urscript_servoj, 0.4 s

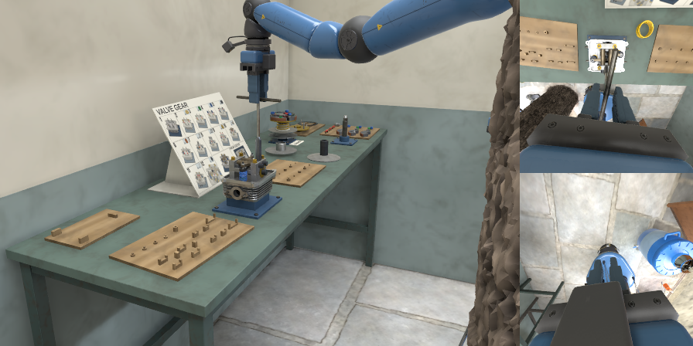R joints 53 -1 111 0 -110 1, 284 -488 96, 0 0 -100, -81 -58 0, 16. L joints -3 61 48 0 -109 -169, 728 185 314, 0 0 -100, 14 -99 0, 26. Torso joints 724. Base. Camera -104 1084 484, 65 -70 -30, -74 -68 0
servoj([0.9299, -0.0192, 1.9429, 0.0012, -1.9268, 0.0178]) # right
rq_move(213) # right
servoj([-0.0474, 1.0722, 0.8393, -0.0015, -1.9108, -2.9572]) # left
rq_move(186) # left
set_torso([0.724])
set_base([0.000, 0.000, 0.0000])

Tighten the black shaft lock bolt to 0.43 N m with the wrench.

rq_move(214) # right
servoj([-0.0474, 1.0879, 0.8583, -0.0016, -1.9450, -2.9005]) # left
